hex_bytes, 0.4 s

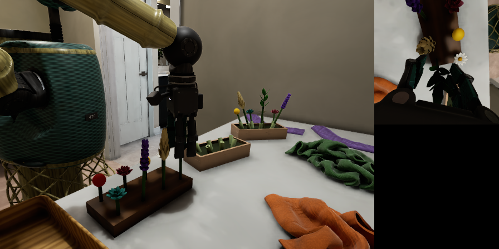R -11 211 518, 0 100 0, -33 0 94, 57. Camera 334, 1 29 96, 100 -2 0

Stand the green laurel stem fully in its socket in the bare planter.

7FC7FC84E8008008007DD
